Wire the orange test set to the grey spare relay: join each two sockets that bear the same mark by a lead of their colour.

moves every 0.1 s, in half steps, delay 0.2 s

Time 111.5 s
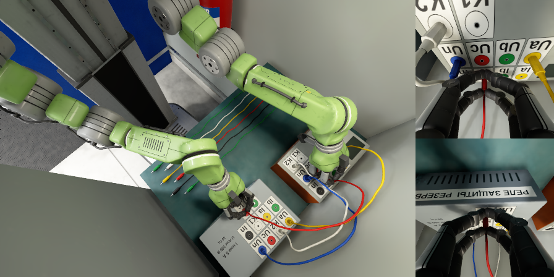C572 R514655244540581457575499566000t518497645i518505646m482509646r482494646e420623297 L579654265533585458580499560000t518504645i518496646m482492645r482508645e503610342

hold
hold
R497504503
R498498501500500500500
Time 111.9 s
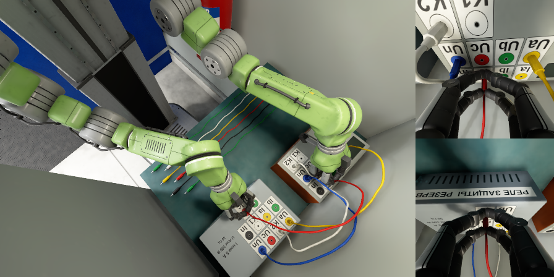C572 R514654244538583459575500567000t518497645i518505646m482509646r482494646e421623297 L579654265531586460580499560000t518504645i518496646m482492645r482508645e503610342

hold
hold
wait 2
Rt500532475i500453457m500453459r500546459 Lt500468475i500546458m500545462r500456462
Rt500517488i500470479m500469480r500529480 Lt500483488i500528480m500529482r500472482
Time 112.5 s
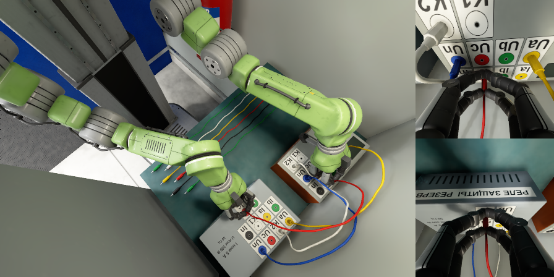C572 R514654244537583459575500567000t518497645i518505646m482509646r482494646e421623297 L579654265531586460580499560000t518504645i518496646m482492645r482508645e503609342

Rt500497499i500498497m500495497r500503497 Lt500503499i500501497m500504498r500497498
R497500500t500489502i500509501m500505501r500492501 Lt500510502i500490501m500494502r500507502
Ri500510501m500507501r500490501 Li500487502m500493502r500508502
Rm500507501r500490501 L497502500i500486502m500492502r500508502
Rr500495501 Li500488502r500504501
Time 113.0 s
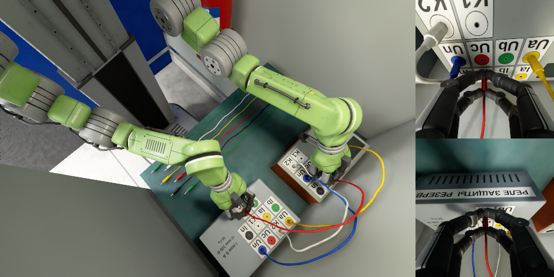C572 R514654244537583459574500567000t518492645i518506645m482510646r482492645e421622297 L579654265531586460580499560000t518509645i518495644m482491645r482509645e503609342

Rm500501500r500499500 Li500489502m500496501r500501500
R496486501501500502500m500499500r500501500 L493484498i500490502r500499500
R496462501501498504500r500502500 L493460498502502499500i500490502m500499500
R494436502499494506500r500501500 L493428498506506498500
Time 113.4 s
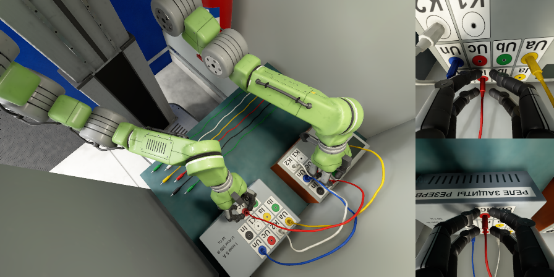C572 R514655244537583459574500567013t518486647i518515647m482516647r482484647e421623297 L580655266531587460580499560011t518514647i518487646m482483647r482516647e504609342

R494412502499488508500 L494404499509510498500m500502500
R493402503500482513500t500499500i500501500m500501500r500499500 L494400505513514497500t500501500i500499500r500501500
R490408503500478518500 L494410512517520496500i500505499m500501500
R485434507499474524500t500498500i500502500m500502500r500498500 L489434522519526495500t500502500i500505499r500502500
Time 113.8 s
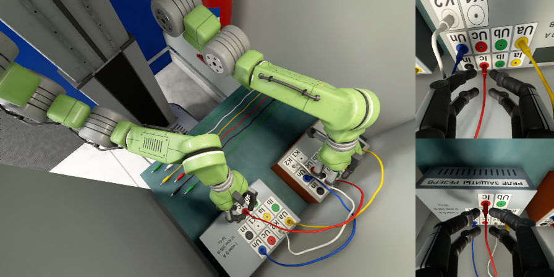C572 R513642244536584460571503570013t518486647i518515647m482515647r482485647e424618295 L579642265530588462583496556020t518515647i518478648m482483647r482515647e505604340

R482466510497472525500 L482466535521528494500m500499499
R478490510498472523500t500497500i500503500m500503500r500497500 L470490552523528494500t500503500i500500499m500498500r500503500
R473498511498474523500m500502500r500498500 L460498568523530494500i500499500m500498500
R470498511496474521500t500497500i500503500m500503500r500497500 L453498582522530492500t500503500i500498500m500497500r500503500
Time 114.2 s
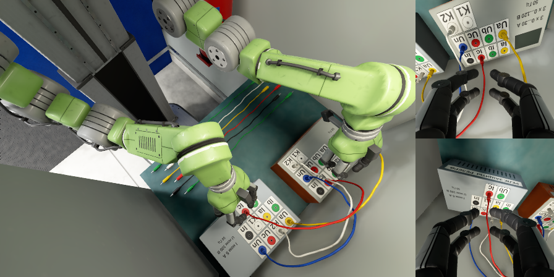C572 R510628245529589465556514582016t518484647i518516647m482516647r482484647e429610293 L577628270527591469591486540018t518516647i518482647m482484647r482516647e506597339

R469500512495474522500 L451500589522528492500
R469500512495474522500t500497500i500503500m500503500r500497500 L452502590522528492500t500503500i500497500m500497500r500503500
R470502514493474523500 L454504589522526492500
R470502514493474523500i500502500m500502500r500498500 L462506583522524492500m500498500r500502500
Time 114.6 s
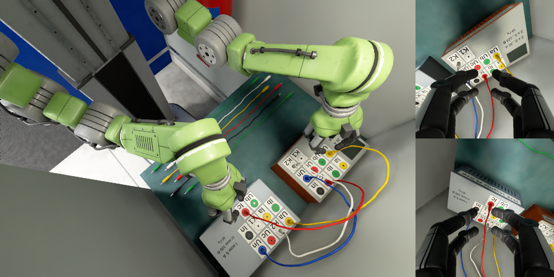C572 R504628248521592468536524590022t518481647i518519647m482519647r482481647e428608293 L568628286527594478596476517022t518519647i518481647m482481647r482519647e499603347

R470504511495474525500 L470506571519522492500
R472506510495474525500 L481506556518520493500m500499500
R475512507492474525500 L494510541516516495500
R478522505492474525500 L501514530513514494500
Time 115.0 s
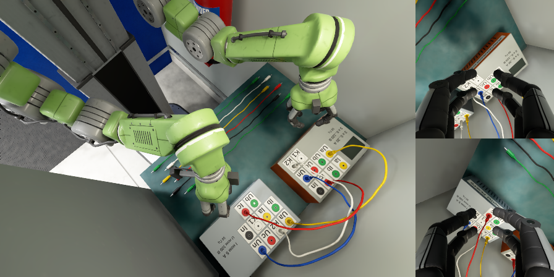C572 R498629250511594467512532594027t518479647i518521647m482521647r482478647e427607295 L560629303531594486595469495027t518522647i518479647m482479647r482521647e490608355

R480532504490474526500 L504520527513514494500
R480542504490476526500 L504524527515514493500
R480552504490476526500 L503530529514512491500
R478558502491478528500 L501536527512512493500
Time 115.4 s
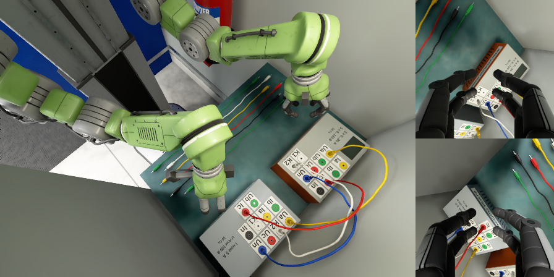C572 R493634251501592462487538592027t518479647i518522647m482522647r482478647e426609297 L560632311534594492592466480027t518522647i518479647m482479647r482522647e488612358

R478562502490478529500 L503538526512512493500
R480564504490480529500e497518505 L505540525512512493500e489534509
R479560506489480527500e493524511 L503542523512510493500e495520504
R479552509488482530500 L504542520511508494500
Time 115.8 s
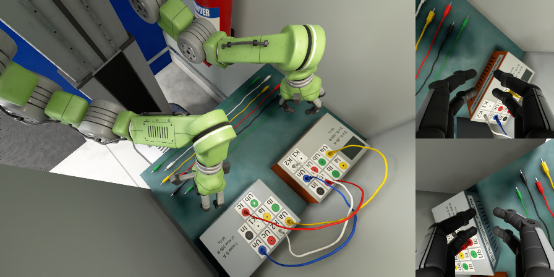C572 R489646251489589455464539585027t518479647i518522647m482522647r482478647e425616299 L562639317538592498588463469027t518522647i518479647m482479647r482522647e485617361

R479544512488482530500 L501540517511508494500
R477536516490484532500 L501536514509506495500
R477532519490488532500 L500532513506504495500
R478530520491490533500 L502528512505504496500
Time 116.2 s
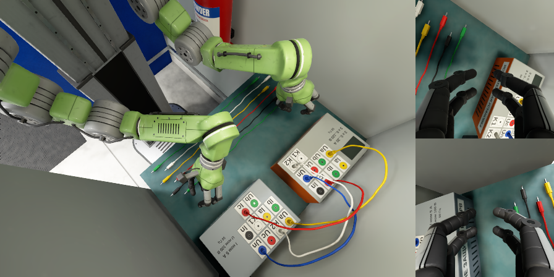C572 R485657253477581445445535575027t518479647i518522647m482522647r482478647e424620301 L563648321542591503584463460027t518522647i518479647m482479647r482522647e482623364

R476530522491490533500 L500526510505502496500
R478528523492492535500 L501522507503502497500
R479528522492494535500 L499516506503502497500
R481528521493496536500e530486509 L498512504
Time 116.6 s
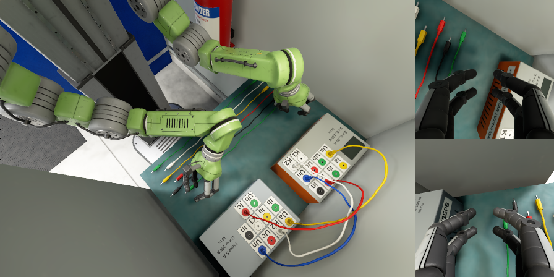C572 R479664257464569437431525568027t518479647i518522647m482522647r482478647e425622304 L564655324544589506581462456027t518522647i518479647m482479647r482522647e480626365

R482530519496496537500e539476507 Le500508500
R484526515497498531500e539478507
R489520509499498524500e531488503
R494510505499498514500e523494502
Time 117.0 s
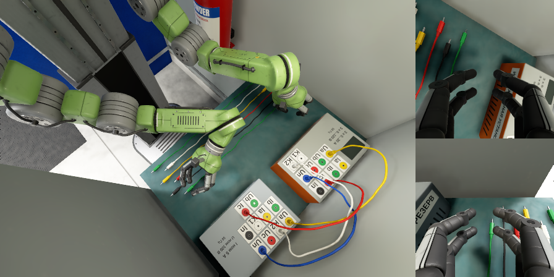C572 R475670261449554433424508564027t518479647i518522647m482522647r482478647e432619305 L564658325545589507581462454027t518522647i518479647m482479647r482522647e479627366

R495504504499500506500e510496500
Re503498500
R497500500502500499500
hold
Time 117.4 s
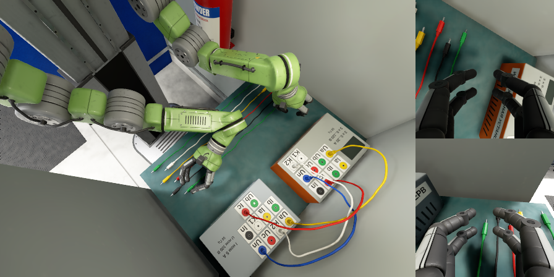C572 R474672262444546431423500563027t518479647i518522647m482522647r482478647e436617306 L564658325545589507581462454027t518522647i518479647m482479647r482522647e479627366

hold
R499510496t500506500i500495500m500495500r500505500e509498498
R501522492500502500500e517494496
R501528494t500506500i500495500m500495500r500505500e517498496
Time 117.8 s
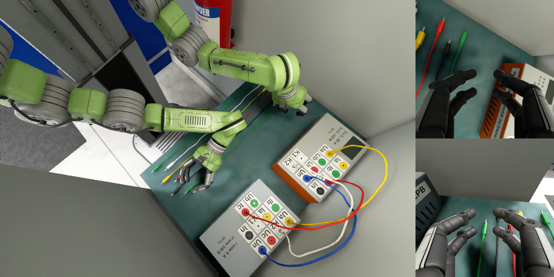C572 R474673262444547432423500563027t518479647i518522647m482522647r482478647e436617306 L564658325545589507581462454027t518522647i518479647m482479647r482522647e479627366

R500528497t500504499i500495499m500495499r500505499
R497522500t500512495i500484494m500484494r500516494
R498512501t500502499i500497499m500497499r500503499
R498506501t500497501i500502501m500502501r500498501
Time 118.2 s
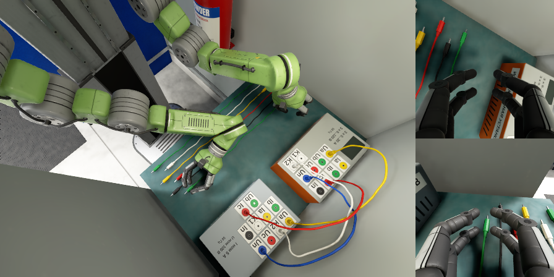C572 R474678261443547432423499564015t518485647i518516647m482516647r482484647e440617305 L564658325545589507581462454027t518522647i518479647m482479647r482522647e479628366

R497506500t500497502i500504503
Rt500502501i500499502
R496504501502500499500
Rt500504500i500495500
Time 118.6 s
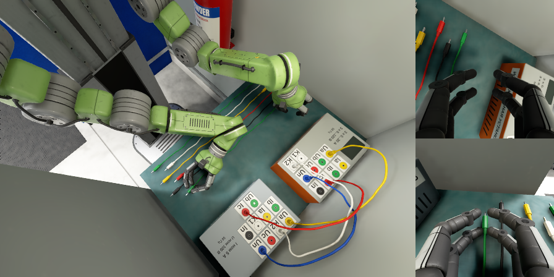C572 R475680261443546432423500564010t518487646i518513646m482511645r482489645e441617305 L564658325545589507581462455027t518522647i518479647m482479647r482522647e479627366

Rt500504500i500495500
Rt500504500i500495500
Rt501500500i500498499m500502501r500498501
Rt500510495i500484492m500486495r500513495
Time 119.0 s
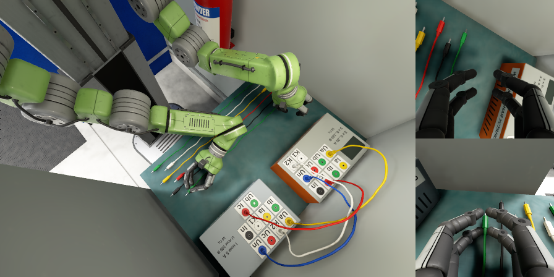C572 R475680261444547432423500564000t518492646i518508647m482511645r482489645e440618305 L564658325545589507581462455027t518522647i518479647m482479647r482522647e479628366

Rt500524485i500466476m500468481r500532481
Rt500529481i500461470m500462474r500538474
Rt500529480i500460468m500462473r500538473
Rt500536471i500452454m500454459r500546459
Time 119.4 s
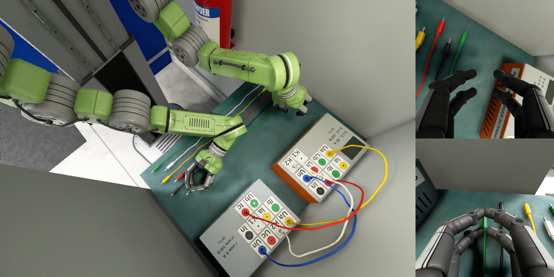C572 R475680261444547432423500564000t518495645i518505645m482508644r482492644e440618305 L564658325545589507581462455027t518522647i518479647m482479647r482522647e479628366

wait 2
R495492497500502490500
R493480495502502480500
R494468492503502472500
R492464491504502466500
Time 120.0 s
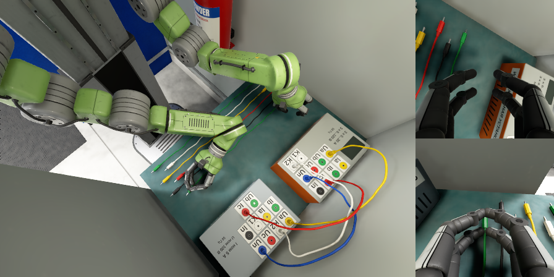C572 R475679261444548432423502564000t518496645i518505645m482508644r482492644e439618305 L564658325545589507581462455027t518522647i518479647m482479647r482522647e479628366

R493464488505504465500
R493466485506506467500
R496468483506508467500
R498470481508508468500 L498500501504502499500
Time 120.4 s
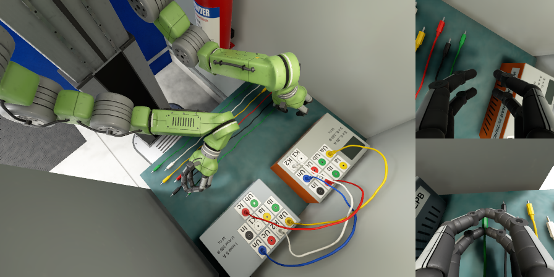C572 R474673259456562435427517566000t518496645i518505645m482508644r482492644e426618305 L564658325545589507581462455027t518522647i518479647m482479647r482522647e479628366

R499472483509508470500 L495504507511508494500
R496474483509510470500 L490508510520516489500
R498476481510514471500 L487510513526518487500
R499478480510514471500 L486512514529518484500
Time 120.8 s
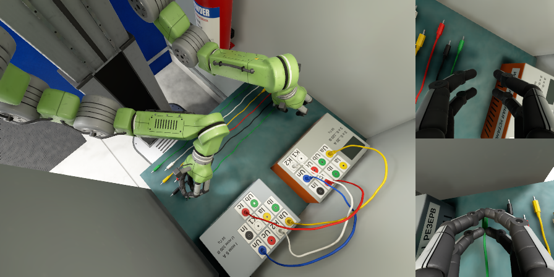C572 R474667255469575442436529571000t518496645i518505645m482508644r482492644e417618303 L564658325547588509579463451027t518522647i518479647m482479647r482522647e478628366

R501478479510516471500 L487516516529516484500
R501480479511518473500 L489518514527514486500
R501482479511520473500 L487516513527512486500
R501484479511522473500 L487516513527510486500
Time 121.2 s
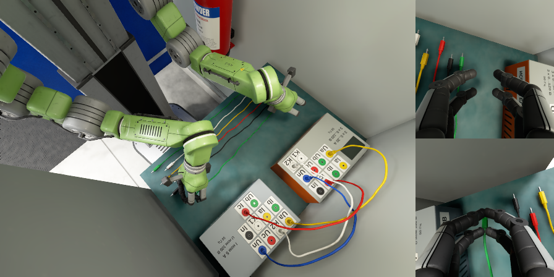C572 R475663251481585450451536580000t518496645i518505645m482508644r482492644e412617302 L562661328557580519568467434027t518522647i518479647m482479647r482522647e473631369

R502484477511522473500 L487518513527506489500
R502488477510522477500 L487518513528506490500
R501492486507516484500 L489520514530506489500
R499494493502508490500 L487522516532504489500
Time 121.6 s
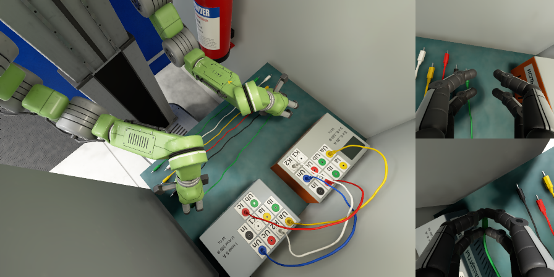C572 R476659247492591460472536589000t518496645i518505645m482508644r482492644e410615300 L560664331566569529560475424027t518522647i518479647m482479647r482522647e469633371

L487526516534504491500
R498500501500502500500 L487526516532502492500
L489522512526502494500
L491516508519502498500
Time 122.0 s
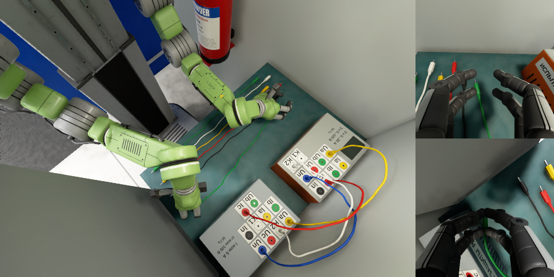C572 R476658244497593464482535592000t518496645i518505645m482508644r482492644e410615300 L558669335572556541555490417027t518522647i518479647m482479647r482522647e467635371

L495508504509500498500
R498498501
L498498501500500500500
hold
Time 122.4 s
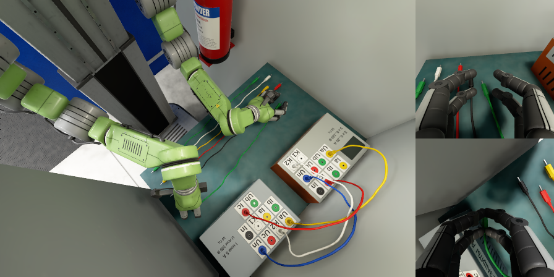C572 R476659245496593464483535592000t518496645i518505645m482508644r482492644e410615300 L556672336574547548555500416027t518522647i518479647m482479647r482522647e468636370

L498500501500498500500t500496500i500503500m500503500r500497500
L506512498500484500500t500494500i500505500m500505500r500495500
L511524494500472500500t500494500m500505500r500495500
L511528494500476500500i500505500m500505500r500495500
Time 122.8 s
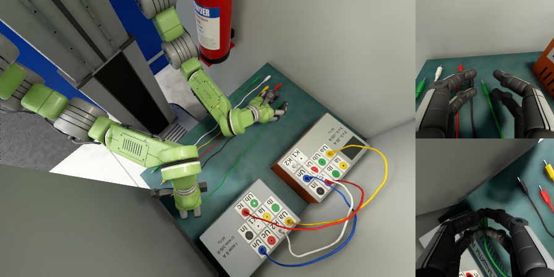C572 R476658245496593464483535592000t518496645i518505645m482508644r482492644e410615300 L556673337573547550556500417024t518520647i518480647m482480647r482521647e468636370

L503526497498486501500t500492497i500511496m500511496r500489496
L498520501t500499500i500502500m500502500r500498500
L497510503
L497506503
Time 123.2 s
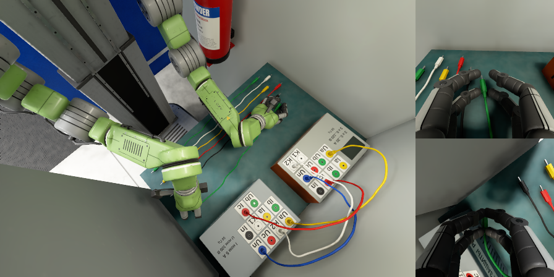C572 R476659244496593464483535592000t518496645i518505645m482508644r482492644e410615300 L558679336565547560568500427008t518512646i518488645m482488645r482512645e474634361

L498506501t500498500i500501501m500501501r500500501
Lt500495500i500504501m500504501r500497501
Lt500495500i500505500r500496501
Lt500495500i500506500m500505500r500495500
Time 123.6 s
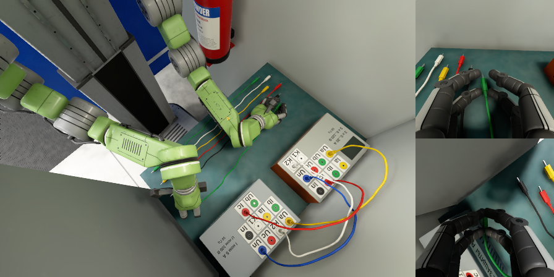C572 R476658245496593464483535592000t518496645i518505645m482508644r482492644e410615300 L558679336565547560568500427010t518513647i518487647m482488646r482513646e475634361

Lt500495500i500506499m500507499r500494499
Lt500495500i500506500m500503499r500498499
Lt500491495i500514493m500517492r500484492
Lt500485491i500522486m500526486r500475486
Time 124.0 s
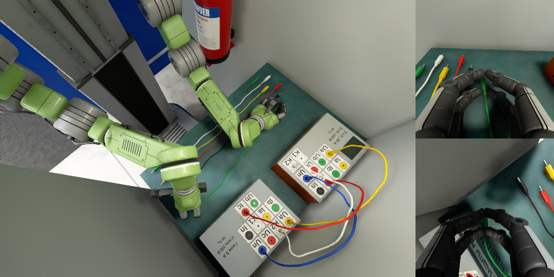C572 R476658244496593464483535592000t518496645i518505645m482508644r482492644e410615300 L557679336565547560568500427000t518507647i518492647m482488648r482511647e475634360

Lt500493495i500513493m500516493r500486494
Lt500492496m500516494r500487495
Lt500491496i500514494m500517493r500485494
Lt500490496i500515493m500519492r500484493
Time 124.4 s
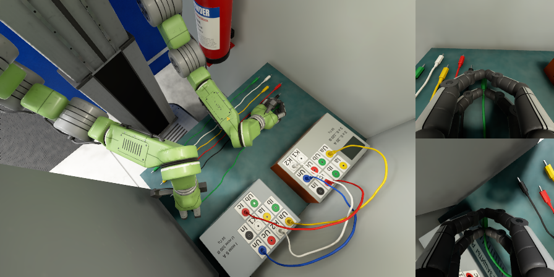C572 R476658245496593464483535592000t518496645i518505645m482508644r482492644e410615300 L558680336565547560568500427000t518506646i518495646m482490646r482507645e475634360

Lt500489495i500516492m500520491r500483492
Lt500488494i500518491m500522490r500482491
Lt500487493i500519490m500523489r500481490
Lt500486493i500520489m500524488r500479489
Li500521488m500525487r500478488
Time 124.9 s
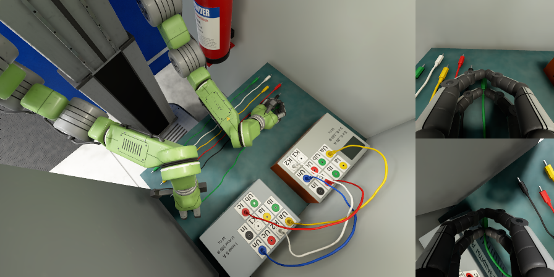C572 R476658244496593464483535592000t518496645i518505645m482508644r482492644e410615300 L558679336565547560568500427000t518505646i518495646m482490647r482507646e475634360

Lt500485492i500522488m500526487r500477488
Lt500484492i500523487m500527486r500476487
Lt500483491i500524486m500528485r500475486
Li500526485m500529484r500474485
Lt500482490i500527484m500530483r500473484
Lt500481489i500528483m500532482r500472483
Li500529482m500533481r500471482
Lt500480488i500530481m500533480r500470481
Lt500479487i500531480m500534479r500469480
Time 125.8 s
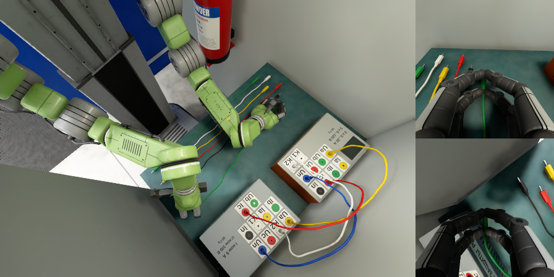C572 R476658244496593464483535592000t518496645i518505645m482508644r482492644e410615300 L558679336565547560568500427000t518504646i518495646m482491647r482506646e475634360

L501504502t500478487i500532479m500535478r500468479
L500498503t500478486i500533478m500536477r500467478
L500490503t500477486i500534477m500537476r500466477
L501480502t500476485i500534476m500538475r500465476
